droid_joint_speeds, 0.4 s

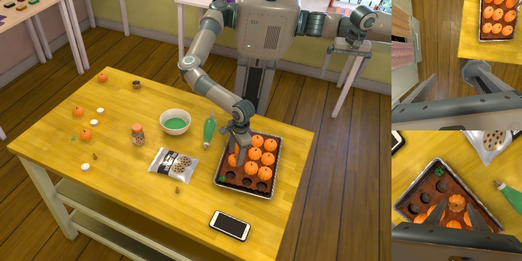R joints 80 12 -81 66 -101 92 -69, 727 -50 58, 0 0 -100, -85 -53 0, 65. L joints 115 63 -84 125 117 -106 67, 429 326 323, 0 0 -100, 0 -100 0, 128. Torso joints 778. Base. Camera 1614 -67 1075, -70 -13 -71, -19 98 2

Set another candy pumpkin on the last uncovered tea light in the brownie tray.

[0.19, 0.17, 0.10, 0.44, 0.18, 0.26, 0.27, 0.14, 0.00, 0.00, 0.00, 0.00, 0.00, 0.00, 0.00, 0.00, 0.000, 0.000, 0.000, 0.000]
